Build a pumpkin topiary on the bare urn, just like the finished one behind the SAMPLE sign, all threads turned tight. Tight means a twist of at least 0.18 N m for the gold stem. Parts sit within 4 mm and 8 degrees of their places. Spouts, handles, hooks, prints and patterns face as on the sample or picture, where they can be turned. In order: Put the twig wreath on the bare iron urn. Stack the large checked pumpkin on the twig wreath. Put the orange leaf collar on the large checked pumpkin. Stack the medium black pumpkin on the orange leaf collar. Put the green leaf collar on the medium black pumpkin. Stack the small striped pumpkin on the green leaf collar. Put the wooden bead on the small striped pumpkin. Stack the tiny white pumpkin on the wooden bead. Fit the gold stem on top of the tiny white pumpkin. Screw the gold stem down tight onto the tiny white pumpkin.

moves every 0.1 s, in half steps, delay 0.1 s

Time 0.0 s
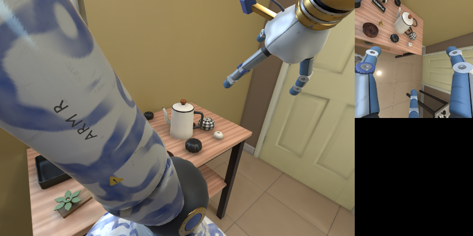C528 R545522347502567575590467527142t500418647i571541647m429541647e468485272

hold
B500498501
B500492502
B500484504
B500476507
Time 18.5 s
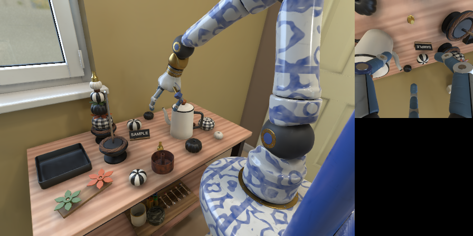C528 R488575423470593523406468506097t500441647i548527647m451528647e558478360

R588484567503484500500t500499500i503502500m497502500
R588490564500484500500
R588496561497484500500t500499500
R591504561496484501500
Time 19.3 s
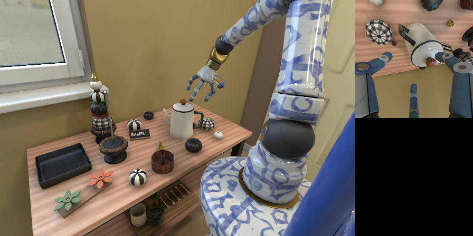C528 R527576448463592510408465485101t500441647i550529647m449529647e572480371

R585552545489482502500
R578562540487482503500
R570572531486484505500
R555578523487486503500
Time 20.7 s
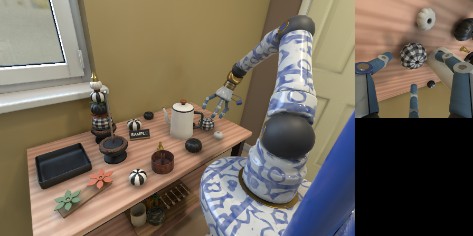C528 R552604459458590487414456473101t500441647i550529647m449529647e590503400

R483532496
R480540496
R480542496
R483538496
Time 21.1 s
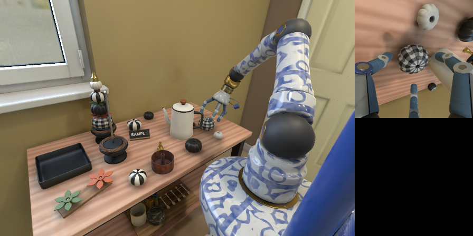C528 R548610458458590487414456473101t500441647i550529647m449529647e589506402

R486530496
R489522496t500504500i498499500m502499500
R495514497
R499506498t500508500i491495500m509495500
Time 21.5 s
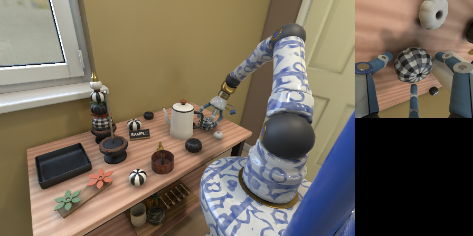C528 R545617458458590487414456473100t500442647i550529647m449529647e588509405

R499504498t500503500i497498500m503498500
R498504501i497498500m504498500
hold
R500502500t500501500
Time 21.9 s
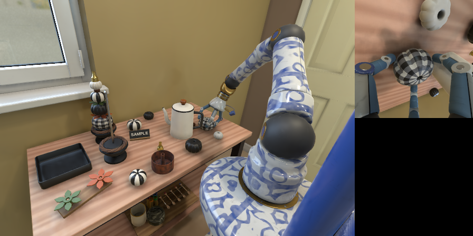C528 R545618457459590487414457473087t500449647i545526647m456526647e588509405

Rt500503500i493496500m507496500
Rt500509499i485491498m514492498
Rt500516498i478487495m522487495
Rt500518497i476486494m524486494
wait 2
R498488501m523487495
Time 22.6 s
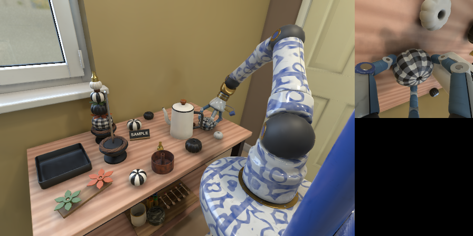C528 R545618457458590487414456473081t500451646i542524646m458524646e588509406

R498470504
R496442511500502500500
R493418517500506500500
R485402519499510498500
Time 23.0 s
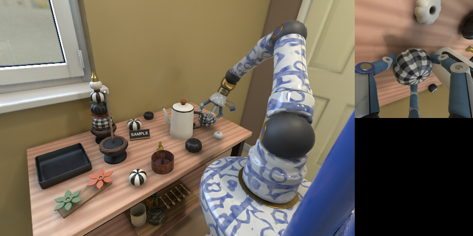C528 R545609459458590487414456474080t500451646i541524646m459524646e588506403

R477396520499512498500
R466394516500512500500
R460396509500512500500
R453400501500512500500
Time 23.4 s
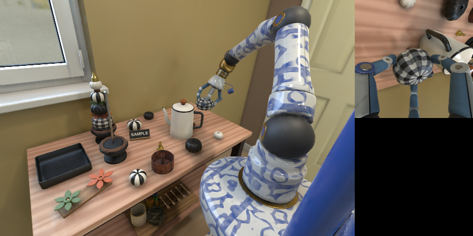C528 R539587463458590491411457482080t500451646i541524646m459524646e583498397

R446404497500512500500
R440408489500512500500
R434410483500512500500
R434416476500512500500
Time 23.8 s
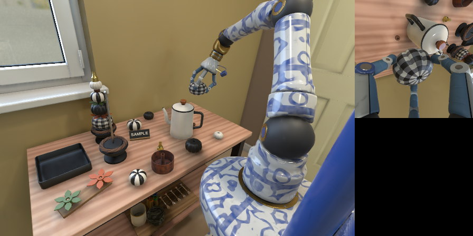C528 R527567462458591495410458490080t500451646i541524646m459524646e576491390

R430420471500514500500
R426424464500514500500
R423428461500512500500
R422434457498512501500
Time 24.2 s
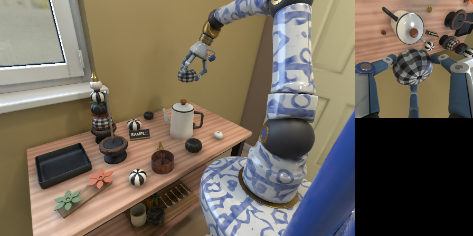C528 R512550456459591500409459499080t500451646i541524646m459524646e569485382

R422440454498512501500
R420442448500512500500
R419446444500512500500i478486495m521486495
R419454441500512503500
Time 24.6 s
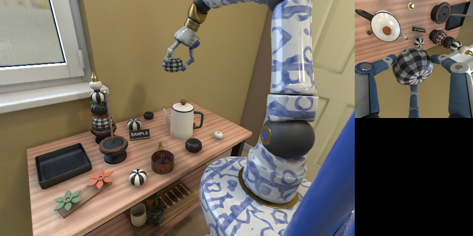C528 R495537446459591504409459507080t500451646i541524646m459524646e563482375

R417458439500512503500
R416462435500512500500
R418468434500514500500
R419474430500514503500
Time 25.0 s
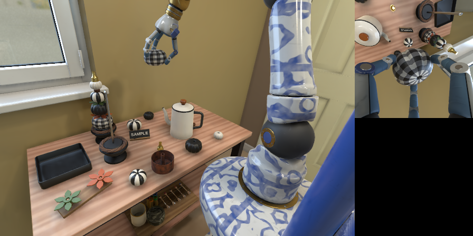C528 R477529433460591508410459516080t500451646i541524647m459523646e558480369

R420478427500512503500
R420484424500512503500
R418490423500512503500
R423498421500512503500
